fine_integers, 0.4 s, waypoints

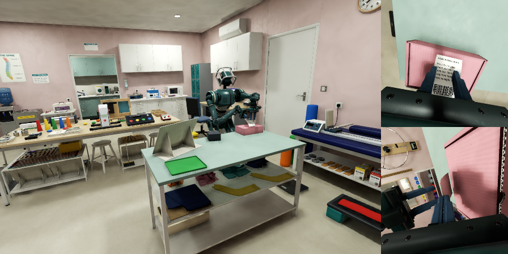R 484 -16 153, 91 -9 -41, -41 4 -91, 0. L 562 -13 160, -1 0 -100, -9 -100 0, 35. Base. Camera 2034 -1395 609, -88 39 -26, 42 91 -5
48357,-1590,15300,-14538,15994,-10319,14,56169,-1307,16049,31378,-1353,-81,3455,0,0,0

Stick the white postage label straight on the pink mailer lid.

46865,-1357,12258,-14296,15670,-10467,44,55644,-1918,12816,31368,-1471,-80,3455,-7,2,1
